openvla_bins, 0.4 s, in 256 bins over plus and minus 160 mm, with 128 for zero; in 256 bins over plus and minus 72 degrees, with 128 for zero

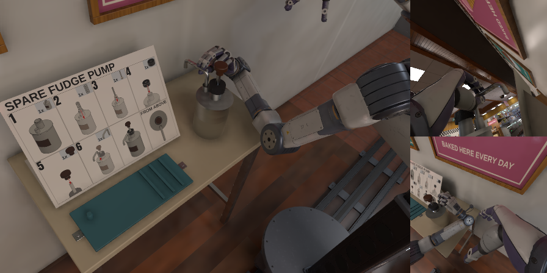R 306 -380 950, -31 87 38, -84 -44 33, 96, tips 15 -12 123, 21 106 124, 4 106 125, -13 107 122, -28 104 102. L -8 -205 940, -64 55 -53, -10 63 77, 7, tips 15 -37 124, 24 -59 126, 6 -59 126, -10 -43 56, -22 -42 51. Base. Camera 796, 13 -64 -76

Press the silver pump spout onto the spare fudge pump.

128 128 128 128 128 128 255 128 128 128 128 128 128 128 128 128 128 128 128 128 128 128 128 132 133 128 128 128 0 127 125 127 127 132 126 128 132 126 128 128 128 128 128 128 128 128 128
